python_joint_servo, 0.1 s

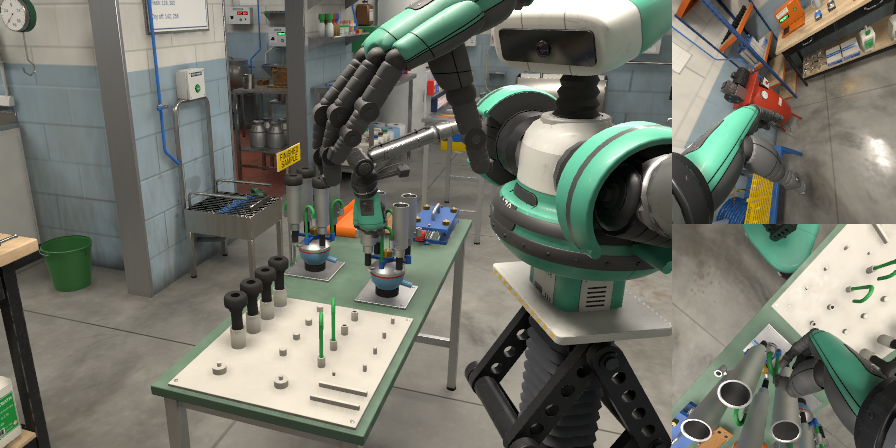R joints 92 107 -110 112 69 -87 -61, 197 -583 237, -36 -74 -57, 12 57 -82, 5, tips 15 32 125, 15 61 126, 7 44 73, -10 40 66, -21 40 58. L joints 16 114 20 89 112 -87 7, 382 458 669, 0 1 -100, -100 0 0, 96, tips 15 12 123, 21 -106 124, 4 -106 125, -13 -107 122, -28 -104 102. Torso joints 387. Base. Camera 486 902 780, -11 -94 -34, -99 11 -1
right.servo_j([1.598, 1.869, -1.913, 1.960, 1.210, -1.523, -1.065])
right.gripper.move(0.005)
right.move_thumb(0.015, 0.032, 0.125)
right.move_index(0.015, 0.061, 0.126)
right.move_middle(0.007, 0.044, 0.073)
right.move_ring(-0.010, 0.040, 0.066)
right.move_little(-0.021, 0.040, 0.058)
left.servo_j([0.272, 1.984, 0.350, 1.552, 1.950, -1.513, 0.117])
left.gripper.move(0.096)
left.move_thumb(0.015, 0.012, 0.123)
left.move_index(0.021, -0.106, 0.124)
left.move_middle(0.004, -0.106, 0.125)
left.move_ring(-0.013, -0.107, 0.122)
left.move_little(-0.028, -0.104, 0.102)
torso.move(0.387)
base.move(0.000, 0.000, 0.000)

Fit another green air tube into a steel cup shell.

right.servo_j([1.626, 1.924, -1.892, 2.104, 1.187, -1.529, -1.244])
right.move_middle(0.007, 0.044, 0.075)
right.move_little(-0.021, 0.040, 0.059)
left.servo_j([0.275, 1.983, 0.350, 1.553, 1.949, -1.514, 0.117])
